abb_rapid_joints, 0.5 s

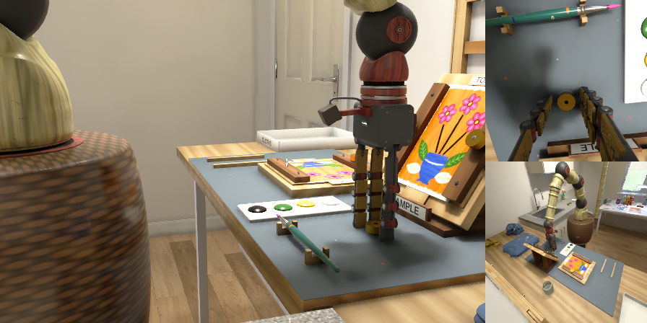R joints 25 22 33 99 0 26 -3, 497 -216 33, 0 0 -100, 37 93 0, 49. Torso joints 249. Base. Camera -35 -666 270, 53 82 -21, 84 -54 -1
MoveAbsJ [25.0,21.6,32.9,99.0,0.2,26.1,-3.3], vmax, fine, tool0;
g_MoveTo 48.5;
Set_torso [248.5];
Set_base [0.0,0.0,0.0];

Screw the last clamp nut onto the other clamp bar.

MoveAbsJ [25.0,21.6,33.1,99.2,0.3,25.4,-3.3], vmax, fine, tool0;
g_MoveTo 39.2;
Set_base [0.0,-0.1,0.0];
